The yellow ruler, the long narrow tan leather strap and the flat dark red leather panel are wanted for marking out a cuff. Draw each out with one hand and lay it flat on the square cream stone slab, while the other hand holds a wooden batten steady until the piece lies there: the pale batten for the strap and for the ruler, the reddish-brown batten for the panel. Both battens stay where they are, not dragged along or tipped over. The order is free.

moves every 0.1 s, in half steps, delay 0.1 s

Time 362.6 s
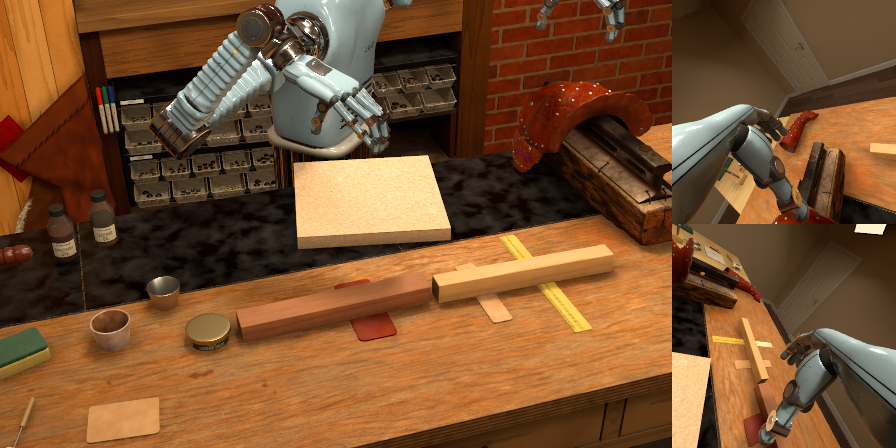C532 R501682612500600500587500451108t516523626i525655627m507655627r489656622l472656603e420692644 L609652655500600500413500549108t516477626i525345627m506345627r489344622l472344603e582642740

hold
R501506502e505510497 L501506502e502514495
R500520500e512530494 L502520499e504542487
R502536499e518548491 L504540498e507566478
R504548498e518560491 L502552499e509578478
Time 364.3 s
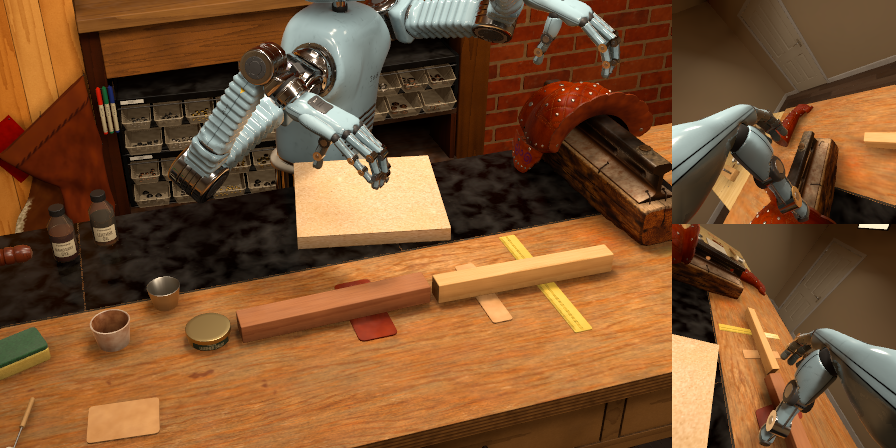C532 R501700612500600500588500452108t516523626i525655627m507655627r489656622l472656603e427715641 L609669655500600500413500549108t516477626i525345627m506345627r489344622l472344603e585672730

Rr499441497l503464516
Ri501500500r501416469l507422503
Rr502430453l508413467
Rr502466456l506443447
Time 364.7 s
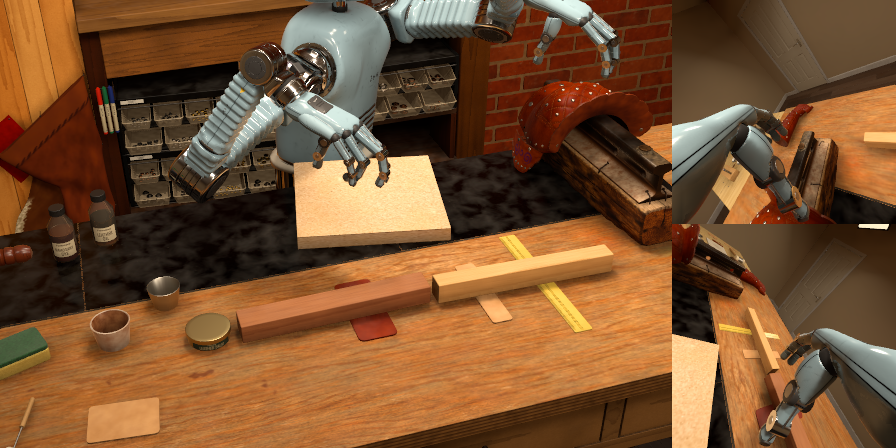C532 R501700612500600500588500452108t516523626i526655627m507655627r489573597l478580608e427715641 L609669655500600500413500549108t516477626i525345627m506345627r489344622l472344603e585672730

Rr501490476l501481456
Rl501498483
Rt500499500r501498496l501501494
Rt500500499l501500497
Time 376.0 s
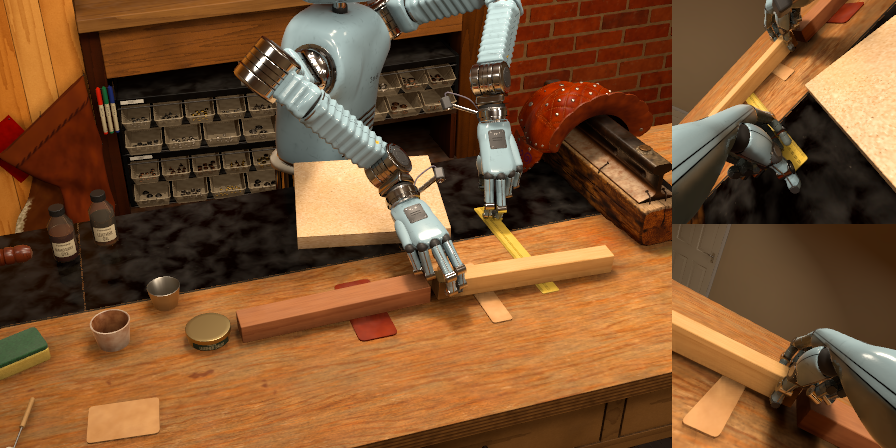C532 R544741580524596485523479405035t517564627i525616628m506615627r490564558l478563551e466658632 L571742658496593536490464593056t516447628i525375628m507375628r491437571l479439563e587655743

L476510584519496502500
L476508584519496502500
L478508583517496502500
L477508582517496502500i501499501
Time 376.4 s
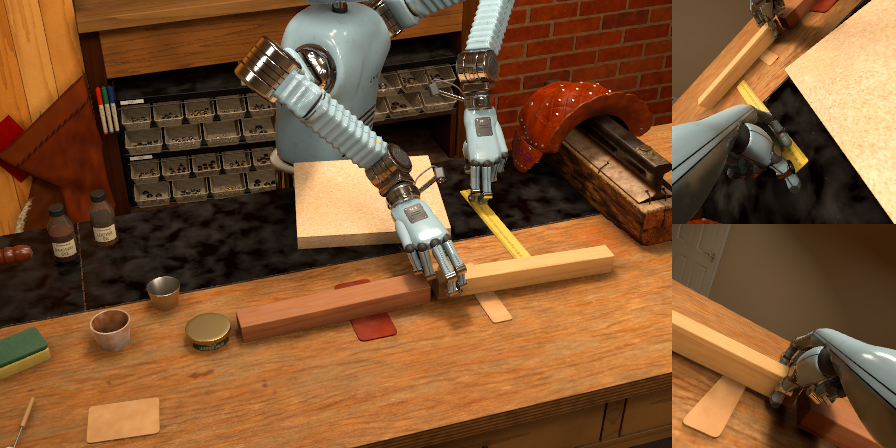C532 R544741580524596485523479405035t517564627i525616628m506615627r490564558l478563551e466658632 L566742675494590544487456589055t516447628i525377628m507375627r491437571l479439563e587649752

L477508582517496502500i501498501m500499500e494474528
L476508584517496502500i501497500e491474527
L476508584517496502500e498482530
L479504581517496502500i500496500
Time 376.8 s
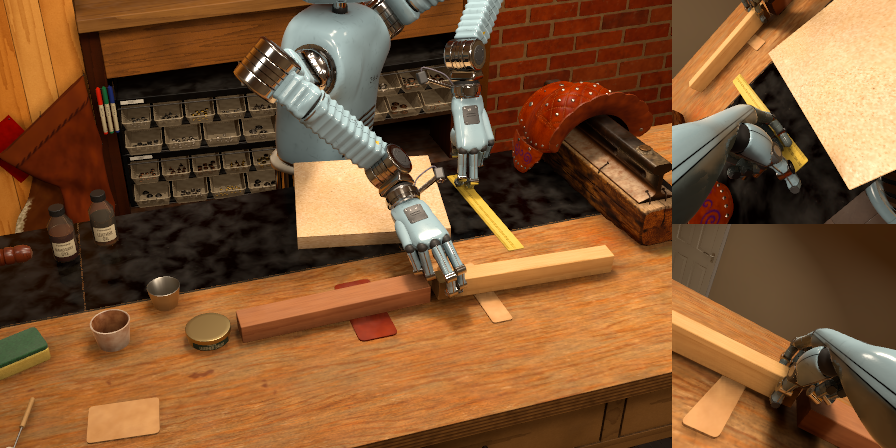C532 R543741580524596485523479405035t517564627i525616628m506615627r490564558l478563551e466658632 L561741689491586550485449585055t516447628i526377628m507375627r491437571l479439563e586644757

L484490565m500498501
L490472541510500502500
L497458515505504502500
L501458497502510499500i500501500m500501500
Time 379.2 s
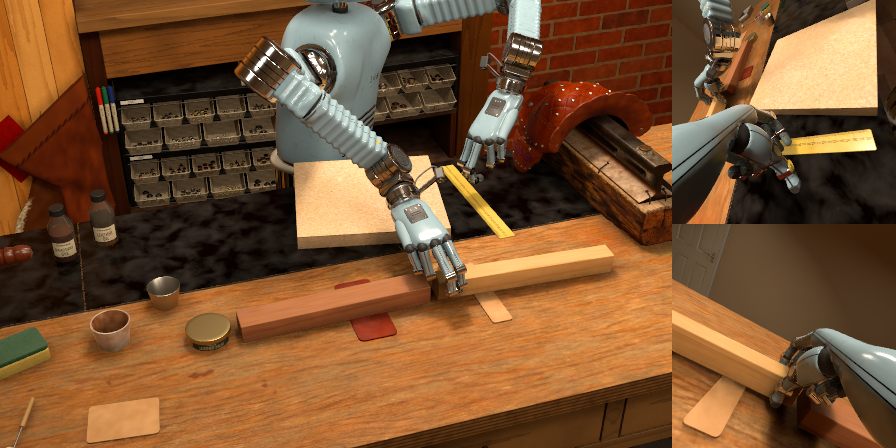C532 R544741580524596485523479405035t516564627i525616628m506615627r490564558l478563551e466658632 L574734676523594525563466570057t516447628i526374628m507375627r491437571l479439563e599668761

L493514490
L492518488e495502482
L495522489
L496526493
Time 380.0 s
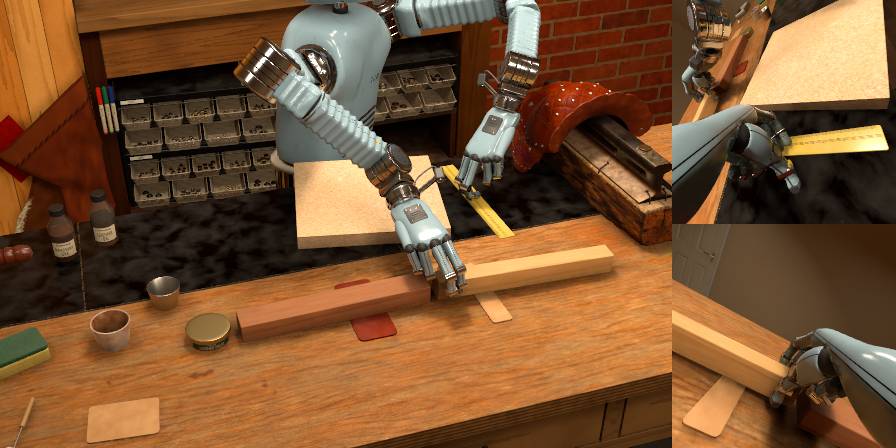C532 R543741580524596485523479405035t516564627i525616628m506615627r490564558l478563551e465658632 L572743673523594525564466569056t516447628i526376627m507375627r491437571l479439563e599672757

Li500499500
hold
L502508504m500499500
L501508506i500497501
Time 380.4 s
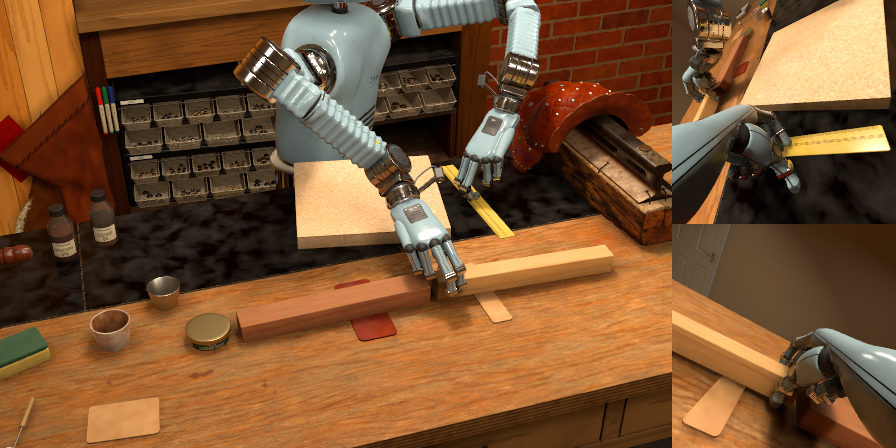C532 R543741580524596485523479405035t516564627i525616628m506615627r490564558l478563551e465658632 L572743673522594524564467570055t516447628i526377627m507376627r491437571l479439563e599672757

L498508523502496499500
L493508544502490499500i500496501m500498500
L488508560502488499500e506476551
L486508570502486499500e504472561
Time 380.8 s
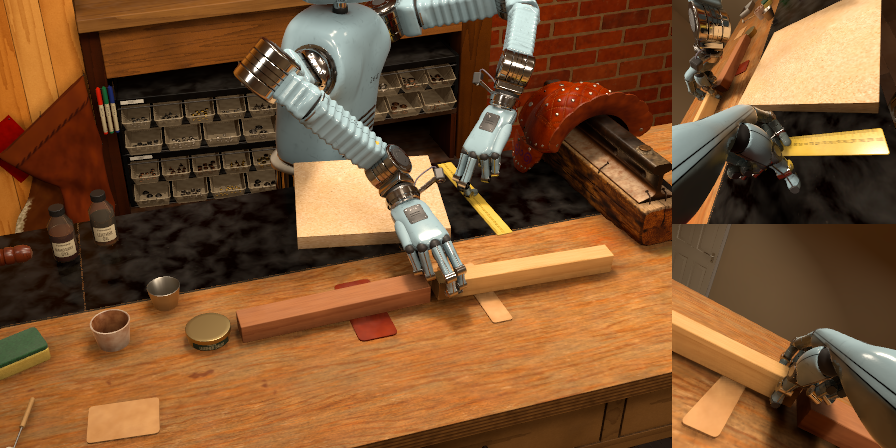C532 R543741580524596485523479405035t516564627i525616628m506615627r490564558l478563551e465658632 L571743680521595525559468574056t516447628i525375627m507374627r491437571l479439563e600669765

L486510573502486499500e502476562
L484510574503486501500m500501501e499474564
L484510574503486501500i501498502m500501500
L484510574503486501500
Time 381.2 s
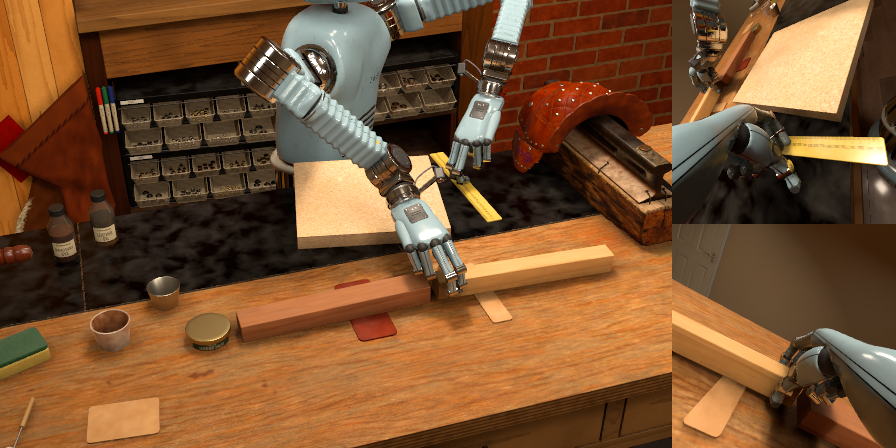C532 R544741580524596485523479405035t516564627i525616628m506615627r490564558l478563551e465658632 L567743694517595525551469581057t516447628i525374627m507374627r491437571l479439563e600664779

L484510574503486501500
L484510574504486500500
L485510564504490500500
L490510550504492500500
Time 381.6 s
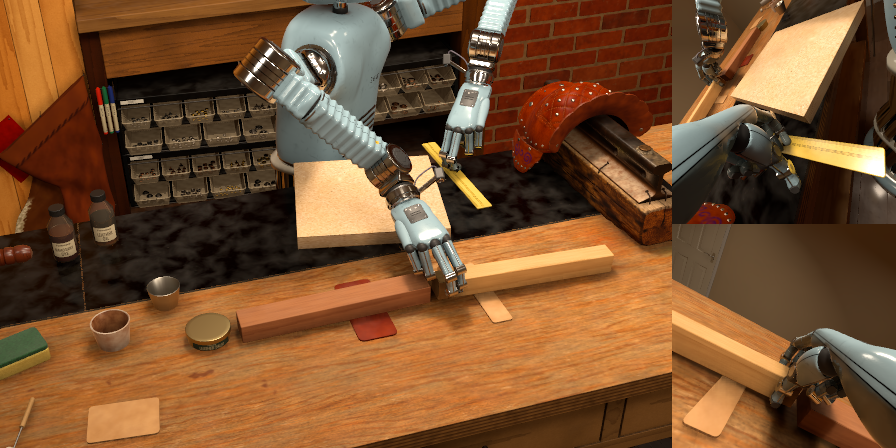C532 R544741580524596485523479405035t516564627i525616628m506615627r490564558l478563551e465658632 L564743706514596526543471585057t516447628i526374627m507375627r491437571l479439563e598661790

L495510530
L498510514i501500502
hold
hold
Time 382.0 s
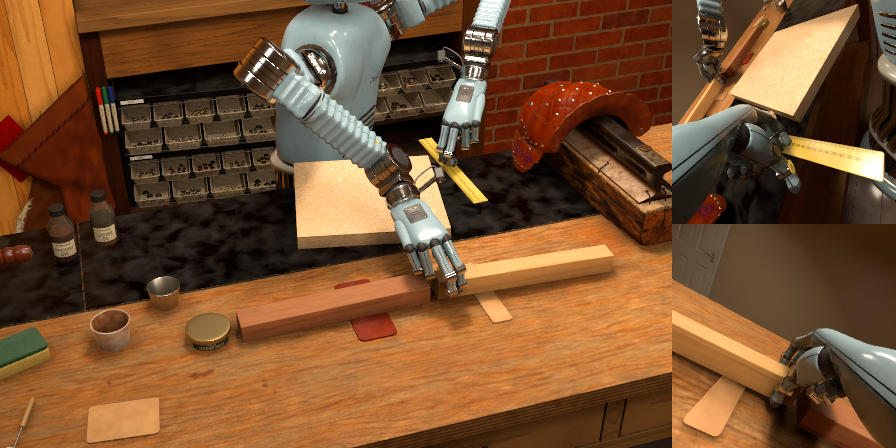C532 R543741580524596485523479405035t516564627i525616628m506615627r490564558l478563551e465658632 L563743710512596526541471586056t516447628i526375628m507375627r491437571l479439563e597661796

Li500498501
L501504506
L501486506
L501466506
L497454504497506499500i500500499e488480515
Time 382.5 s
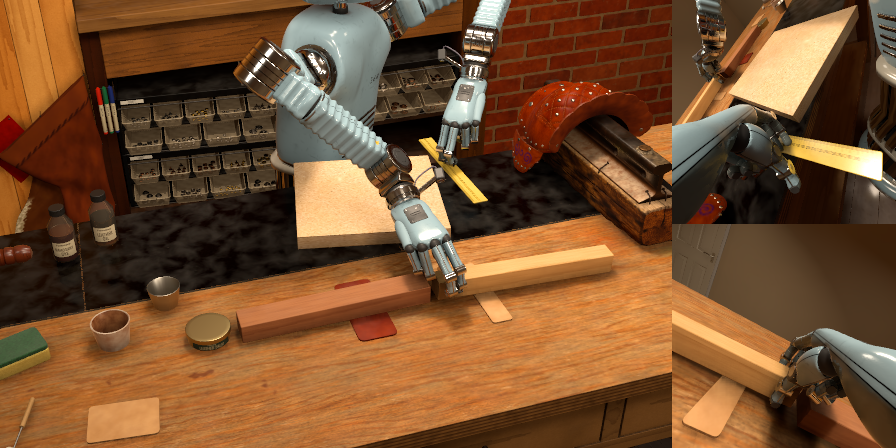C532 R544741580524596485523479405035t516564627i525616628m506615627r490564558l478563551e465659632 L563741711513595528541470586057t516447628i526373629m507375627r491437571l479439563e596659797

L494458505495512503500i500501499
L493476508489522505500
L489492510487530509500
L488500511486532512500
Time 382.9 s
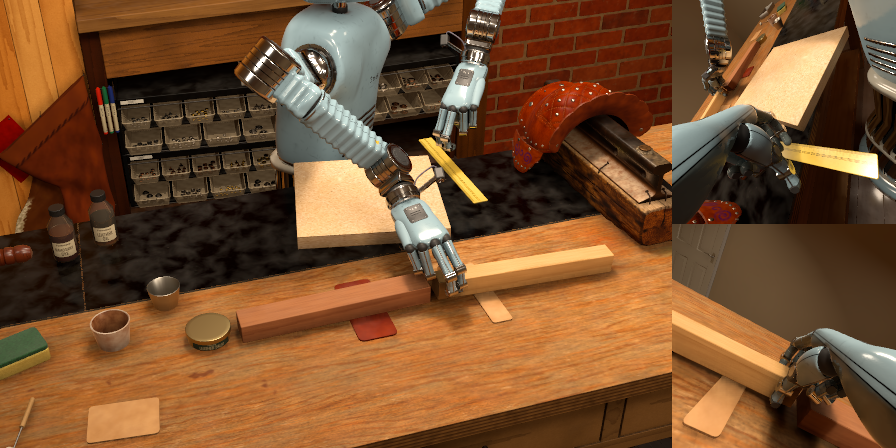C532 R544741580524596485524479405035t516564627i525616628m506615627r490564558l478563551e465658632 L561734712513597520552476582056t516447628i526374628m507375627r491437571l479439563e595661802

L490504512485532514500
L490506512485532514500
L490508512487532514500
L489512510489532514500
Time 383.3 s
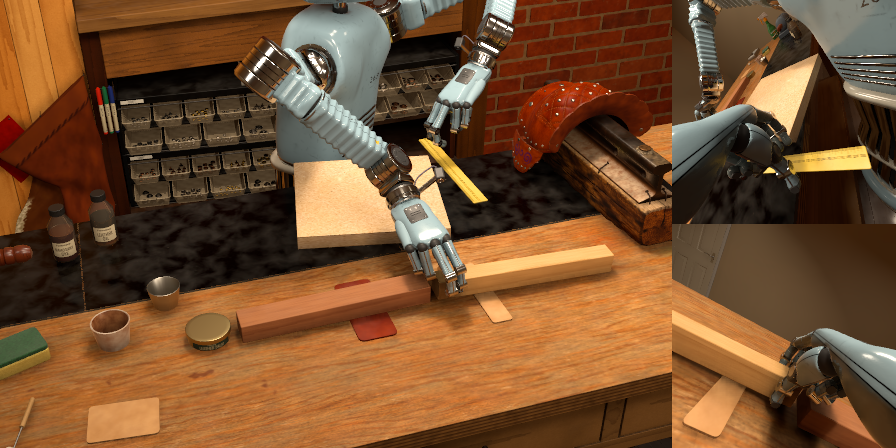C532 R544741580524596485523479405035t516564627i525616628m506615627r490564558l478563551e465658632 L559734714507600506573491568056t516447628i526374628m507375627r491437571l479439563e597671806

L491514509489532514500
L491516509490532516500e513538486
L491518509490530516500
L492518506494526514500
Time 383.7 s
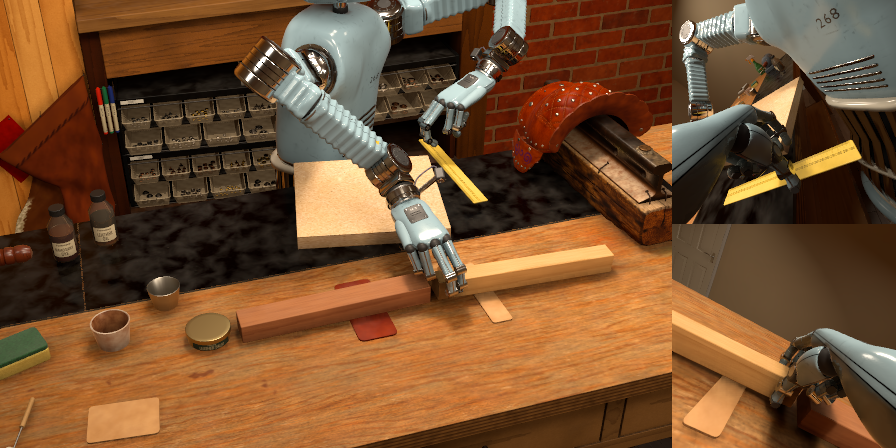C532 R544741580524596485523479405035t516564627i525616628m506615627r490564558l478563551e465658632 L556737715495600497587505549056t516447628i526374628m507375627r491437571l479439563e600680803

L494514505497518511500
L496508502497508504500
L498502501500502500500
hold
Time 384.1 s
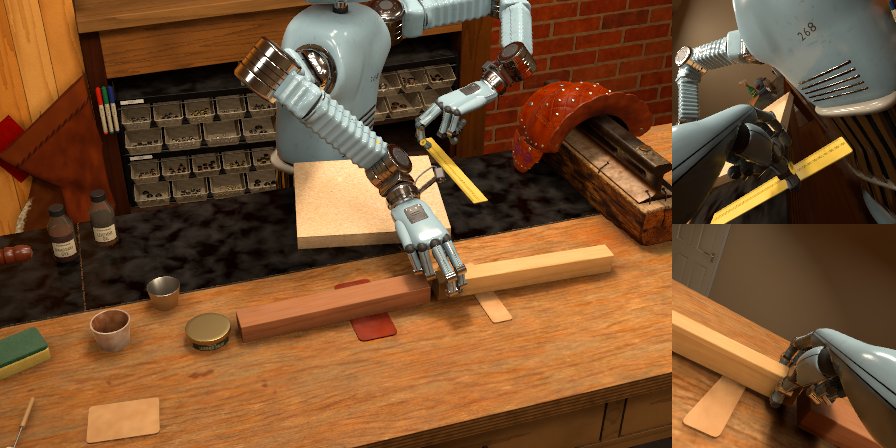C532 R544741580524596485523479405035t516564627i525616628m506615627r490564558l478563551e465658632 L555740716489599495592512538056t516447628i526374628m507375627r491437571l479439563e601684801

hold
L500510500500502500500
L500522500500504500500
L500528500
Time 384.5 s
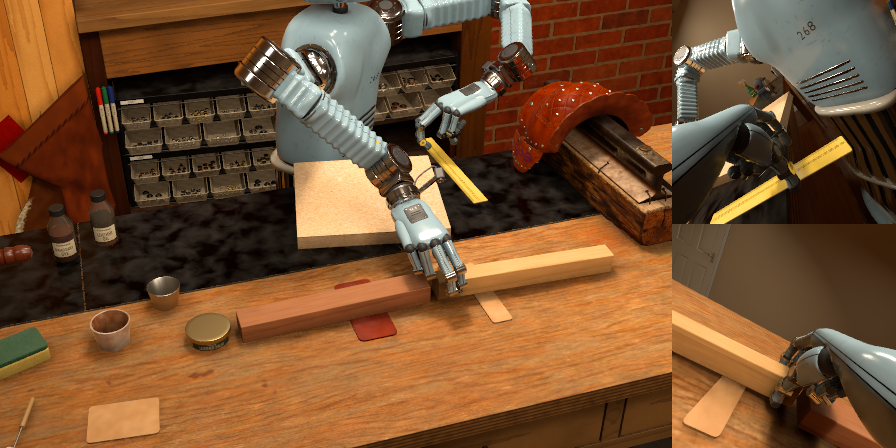C532 R544741580524596485523479405035t516564627i525616628m506615627r490564558l478563551e465658632 L555741716489599495592512537056t516447628i526374628m507375627r491437571l479439563e602686800

L500528500
L501526502
L501524502
L500516500
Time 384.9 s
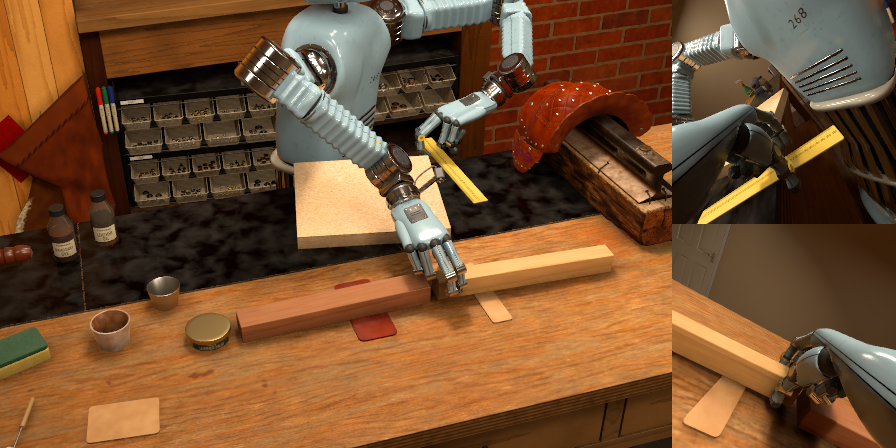C532 R544741580524596485523479405035t516564627i525616628m506615627r490564558l478563551e465658632 L555747716489599496592512537056t516447628i526374628m507375627r491437571l479439563e602689799

hold
hold
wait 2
Lt500494500i500506500m500506500
Lt500488499i500512500m500512500
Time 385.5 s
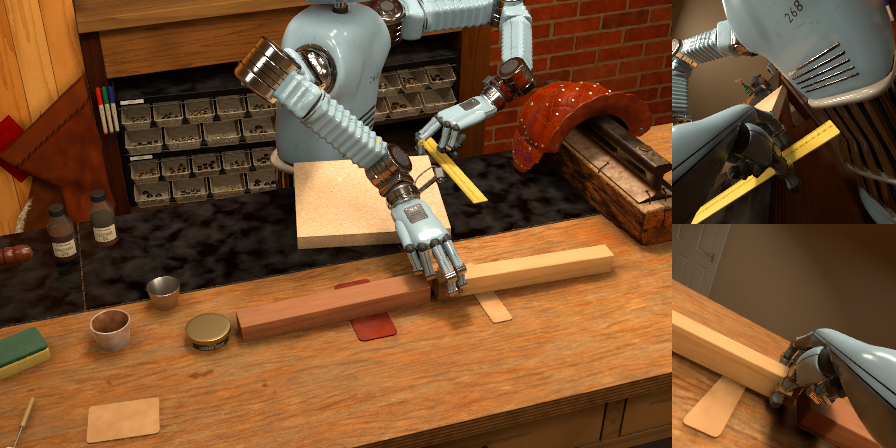C532 R544741580524596485523479405035t516564627i525616628m506615627r490564558l478563551e465658632 L555749716489599496592512537056t516447628i526374628m507375627r491437571l479439563e602690799

Lt500488499i500512500m500512500
Lt500489499i500512500m500511500
Lt500496499i500505500m500505500
Lt500499500i499501500m500501500
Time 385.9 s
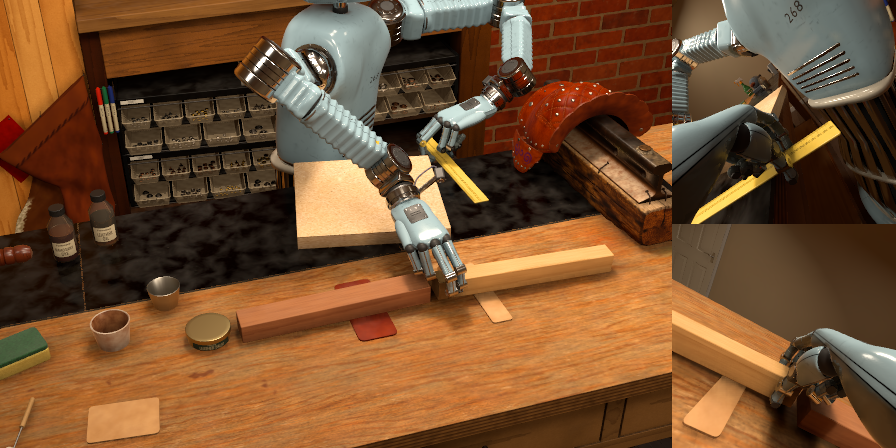C532 R544741580524596485523479405035t516564627i525616628m506615627r490564558l478563551e465658632 L555749716489599496592512537032t516436627i526388628m507387627r491437571l479439563e602690799

Lt500494499i499503499m500503499r500500497l501500498
Lt501488499i499506499m500507498r500500496l501500496
Lt501486498i499508498m500508498
Lt501486498i499510498m500510498r500500496l501500496
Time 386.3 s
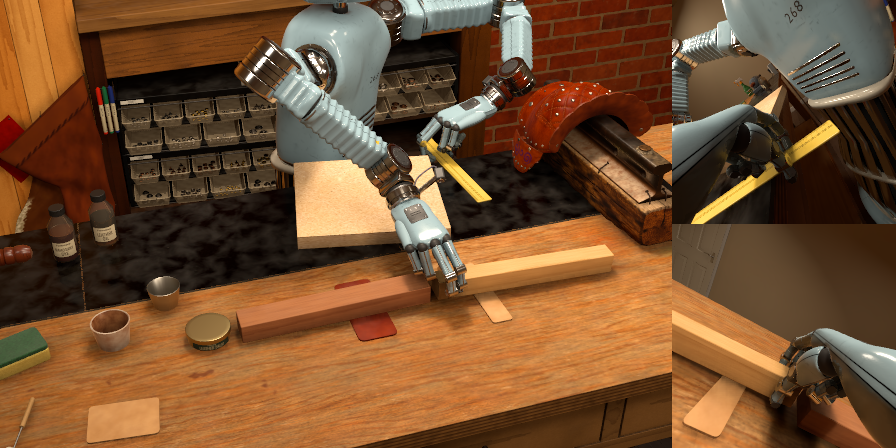C532 R544741580524596485523479405035t516564627i525616628m506615627r490564558l478563551e465658632 L555749716489599496592512537030t516434627i526388628m507387627r491438568l480439559e602690799

Lr500500496l501500497
Ll501500497
Lt500489498i499509498m499509498r499500496l500500497
L498496501t500490498r499500496l500500497e500490500
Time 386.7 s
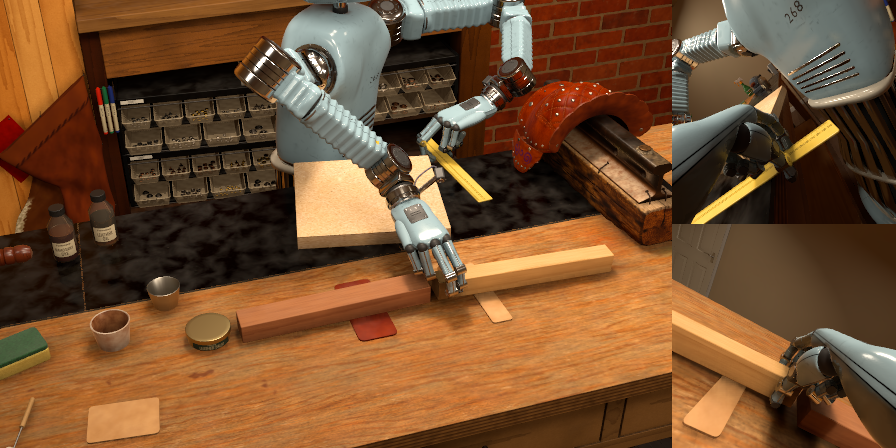C532 R544741580524596485523479405035t516564627i525616628m506615627r490564558l478563551e465658632 L555749716489599496592512537030t516434627i526388627m507387627r491438565l480439556e602690799

L497474499i499508498m499508498l500500497e499480498
L492450493i499508499r500499497l500499497e499472498
L477436482500498500500t501487498i499509499m500509498l500499497e500466491
L465434471500494500500r500499498
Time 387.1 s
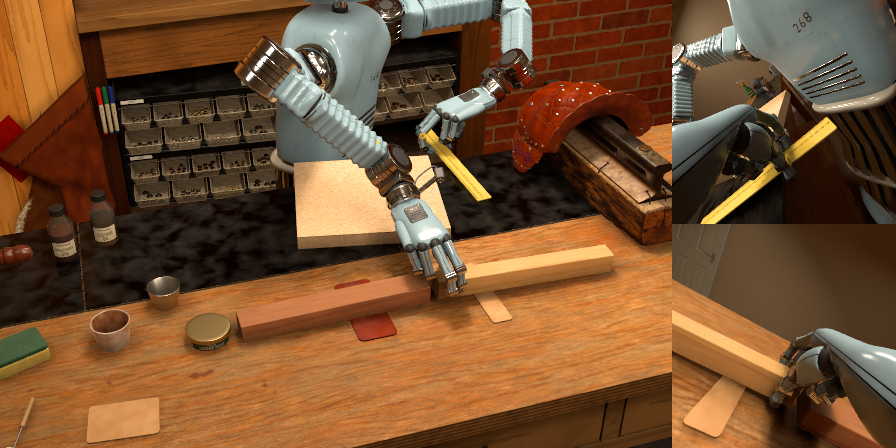C532 R544741580524596485523479405035t516564627i525616628m506615627r490564558l478563551e466658632 L553740714489599496592512537030t516434627i526388627m507387627r491438560l478438552e602684798

L452448459500492500500r499498498
L441464451500490500500m500510497
L437478447498488501500e504476446
L433488444498488501500e502472438
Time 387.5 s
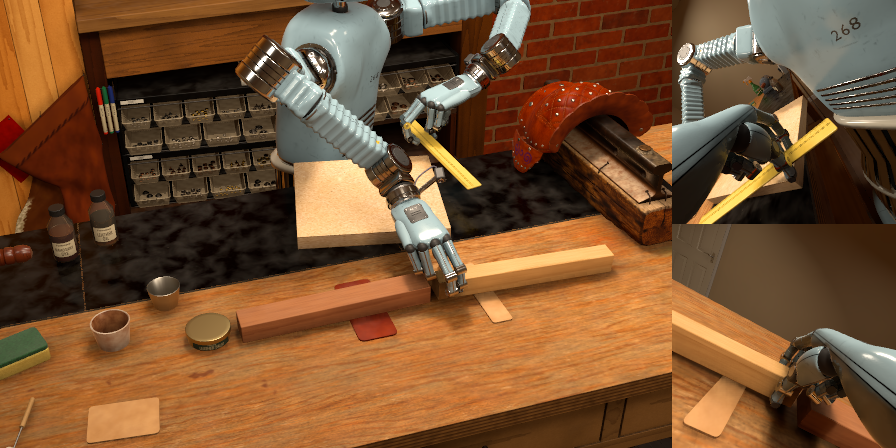C532 R544741580524596485523479405035t516564627i525616628m506615627r490564558l478563551e466658632 L541731704490599495589511544030t516434627i526388628m507387627r490436558l478438551e603678788

L431494445498488501500e498472431
L430496446499488498500
L427496450499488498500
L426496453499488498500
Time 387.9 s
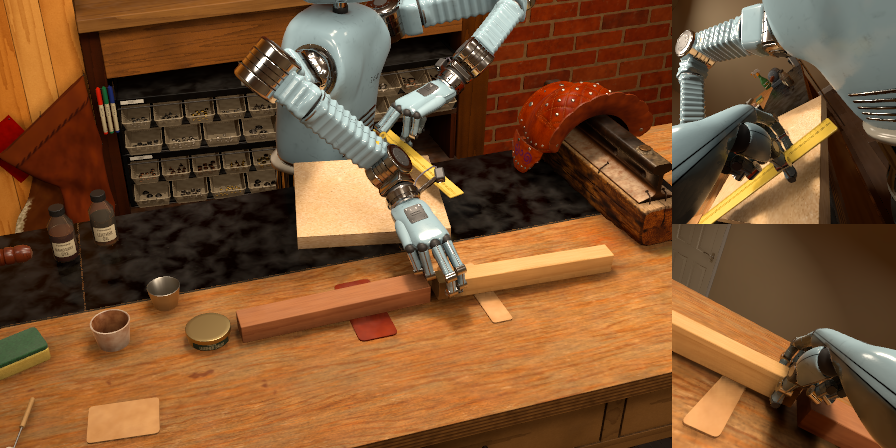C532 R544741580524596485523479405035t516564627i525616628m506615627r490564558l478563551e465658632 L526730691491600495585510552030t516434627i526388628m507387627r490436558l478438551e601670771

L425496455499488498500
L422498457500488496500e436406407
L420500458502488495500
L421504460501486493500
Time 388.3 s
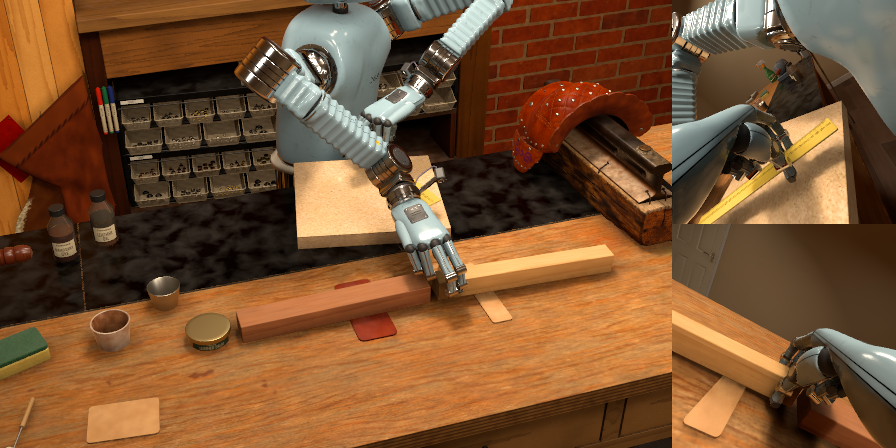C532 R544741580524596485523479405035t516564627i525616628m506615627r490564558l478563551e465658632 L509730682494600497581506559030t516434627i526388628m507387627r490436558l478438551e589652751

L425516464496486493500
L435530470495490491500
L463532481496494493500
L490528494
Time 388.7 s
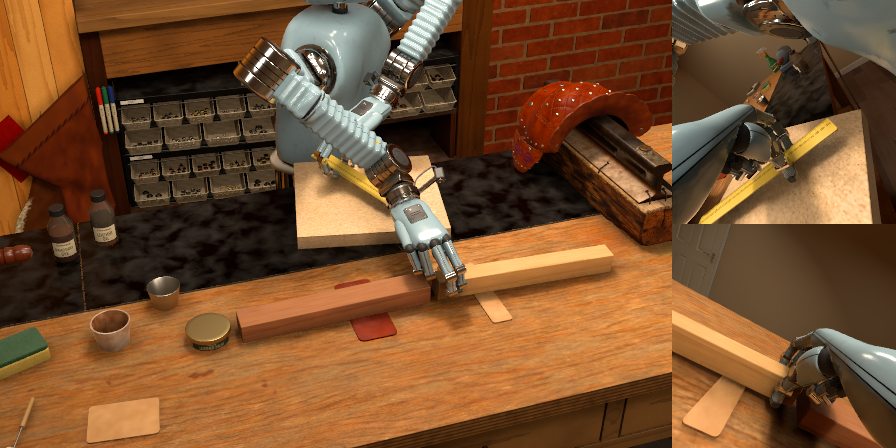C532 R543741580524596485523479405035t516564627i525616628m506615627r490564558l478563551e465658632 L496735675500600496576502565030t516434627i526388628m507387627r490436558l478438551e565637734

L503520501
L501514502497500499500
hold
hold
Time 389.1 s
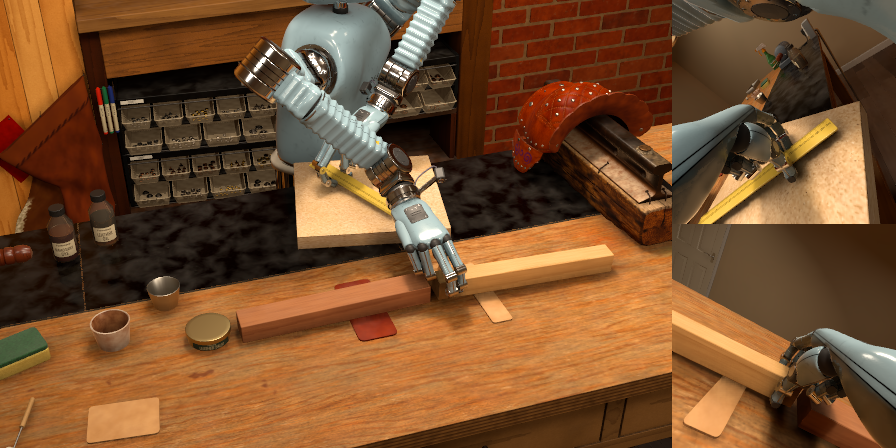C532 R544741580524596485524479405035t516564627i525616628m506615627r490564558l478563551e465658632 L496738675501600495576503565030t516434627i526388628m507387627r490436558l478438551e563638732

hold
Lt502490499i499507499m499508498
L500500500t501497500i500502500m500503500
Lt500501500i500499500m500499500
Lt499503500i500497500m500497500
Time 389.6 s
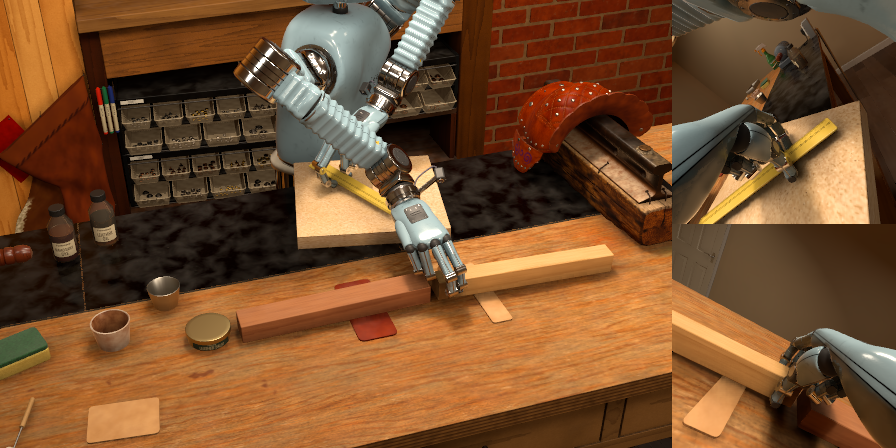C532 R544741580524596485523479405035t516564627i525616628m506615627r490564558l478563551e465658632 L496738675501600495576503565031t517435627i526388628m507387628r490436558l478438551e563638732

Lt499505501i500495500m500495500
Lt500507501i500492500m500493500r500499504l501502504
Li500492500m500495500r500501505l501502505
Lt500503500m500498499r500501510l501501507
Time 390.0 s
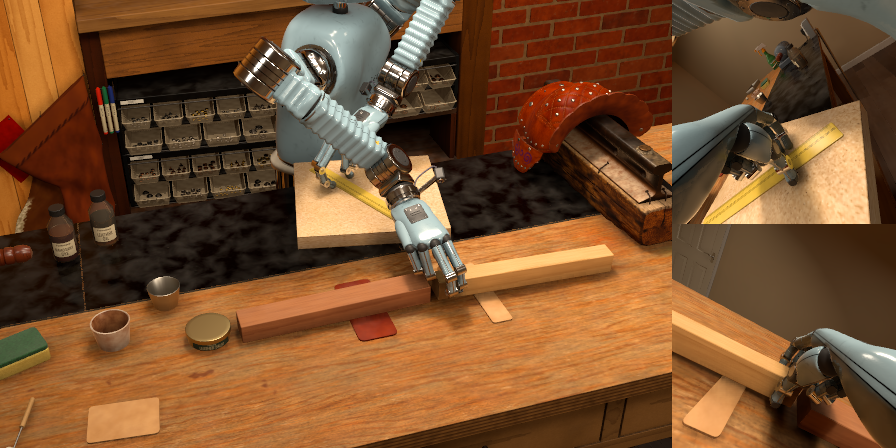C532 R544741580524596485523479405035t516564627i525616628m506615627r490564558l478563551e465658632 L496738675501600495576503565043t516440628i526381628m507381628r490436560l478439553e563638732

Li499500500r500500506l501500504
Li500502500r500499505
Lr500500503l501500502
Lr500501504l501500502
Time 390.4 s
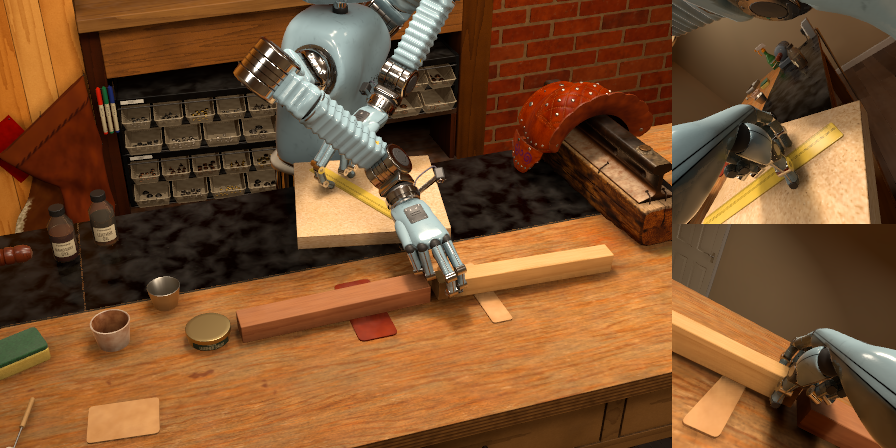C532 R544741580524596485523479405035t516564627i525616628m506615627r490564558l478563551e465658632 L496738675501600495576503565046t516442628i526380628m507380627r491437568l479440559e563638732

Lt501500500r500500503l501500502
L501496502t501503500i500498500m500498500r500500502l501500502
L501480502l501500502
L499462503
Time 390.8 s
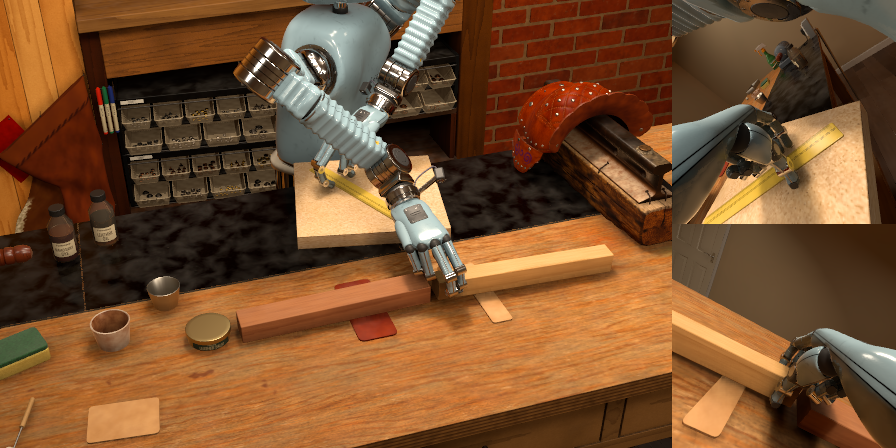C532 R544741580524596485523479405035t516564627i525616628m506615627r490564558l478563551e465658632 L496737675501600495576503565049t517444628i526379628m507379627r491437571l479440562e563637733

L498448501t499501500
L506444499500498500500t499505500i500495500m500494500
L537464492502492499500
L566488484504488498500t500504500
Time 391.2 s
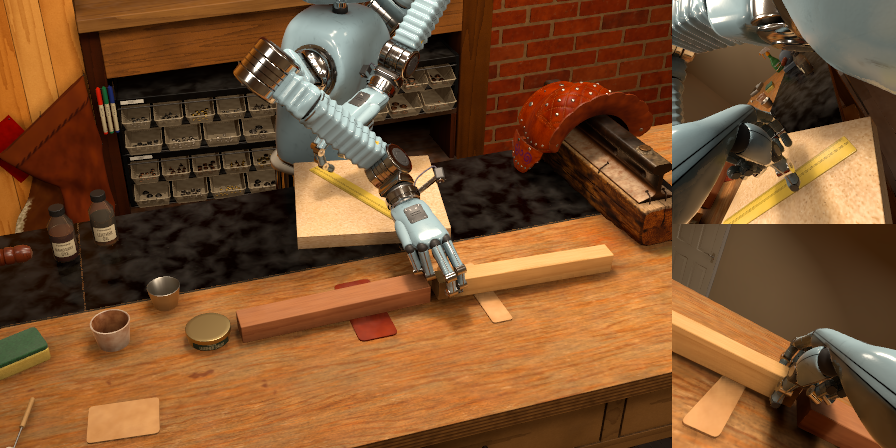C532 R543741580524596485524479405035t516564627i525616628m506615627r490564558l478563551e465658632 L498727674501600494575503566054t516446628i526376628m507376627r491437572l479440562e565633739

L583500478504484498500
L588504475504482498500
L587506473505482497500
L586506471505482497500
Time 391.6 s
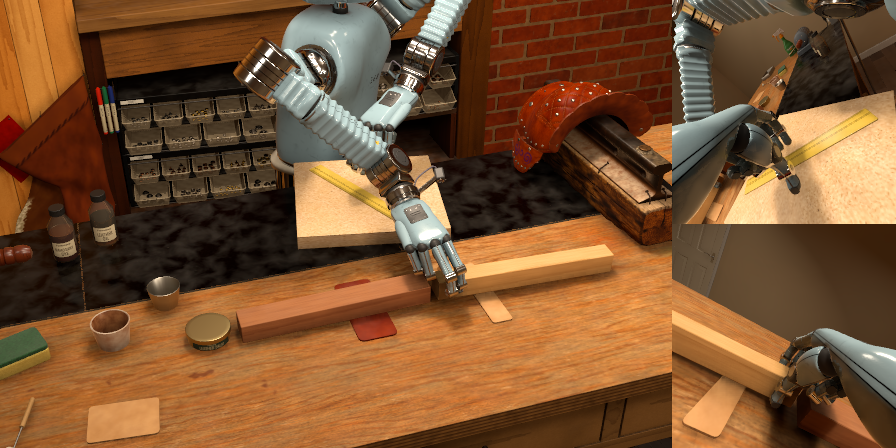C532 R544741580524596485524479405035t516564627i525616628m506615627r490564558l478563551e465658632 L518727669503600499565499576059t516449628i526373628m507373627r491437572l479440562e577638747

L586504467505482497500
L585502465504482495500
Rt501505500i500495499r500501499 L584504462504484495500e517520502
L582504458504484498500e513520495
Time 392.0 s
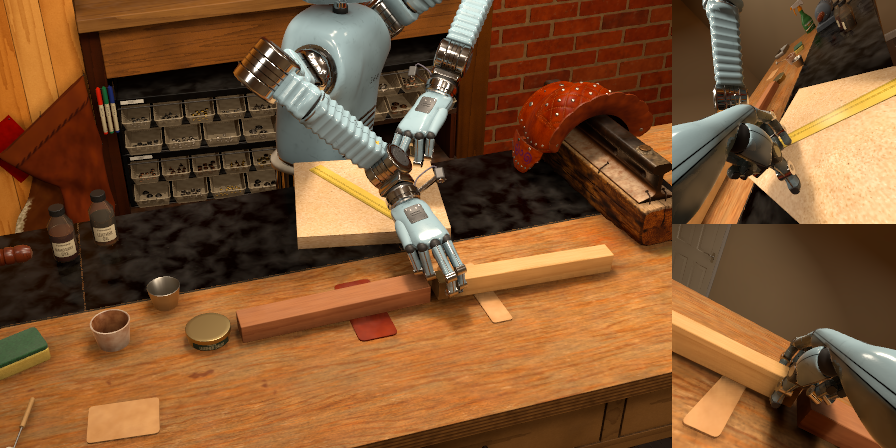C532 R544741580524596485523479405035t516564627i525616628m506615627r490564558l478563551e465658632 L537728661505600503555495583059t516449628i526373628m507373627r491437572l479440562e583644750

L579504453504482498500e512524489
L575502450503482496500e509526482
L573502445504484498500e503526476
L570502439505484497500e498528465
